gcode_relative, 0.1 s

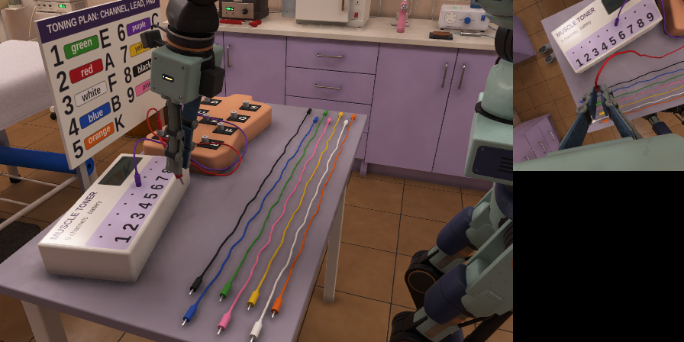R 518 463 223, 20 0 -98, 2 -100 0, 11. Base. Camera 133 965 549, 38 -78 -49, -90 -44 -1

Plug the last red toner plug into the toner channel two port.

G91 G1 X12.4 Y-0.3 Z-1.5 A0.5 B-2.4 C3.3 S0.0
